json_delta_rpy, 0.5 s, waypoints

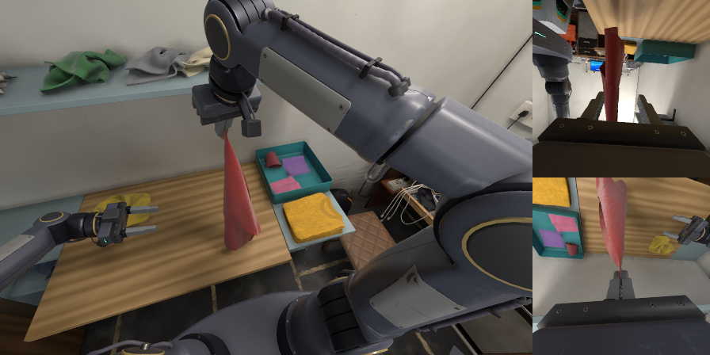R 434 -29 1330, 46 20 -86, -29 96 6, 2. L 444 224 1053, 0 -97 -24, 100 0 0, 59. Base. Camera 49 -20 1573, 65 -19 -73, -28 -96 0

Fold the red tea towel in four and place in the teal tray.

{"right": {"position": {"x": -0.6, "y": -3.0, "z": 3.8}, "rotation": {"roll": -0.1, "pitch": -8.1, "yaw": 17.0}, "grip": 0.00}, "left": {"position": {"x": 0.1, "y": -0.2, "z": 0.0}}}
